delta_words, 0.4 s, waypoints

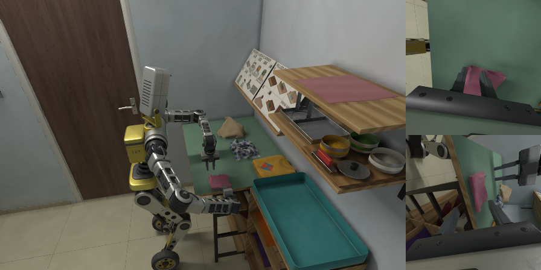R 76 999 961, -15 45 88, -7 -89 45, 67. L 2 981 1162, 0 100 -5, 99 0 17, 29. Base. Camera 1826, -3 53 85, 100 5 0

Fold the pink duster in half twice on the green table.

R right 3 down 25 near 5 tipaway 16 tipleft 2 L down 11 near 18 tipaway 2 B500500500
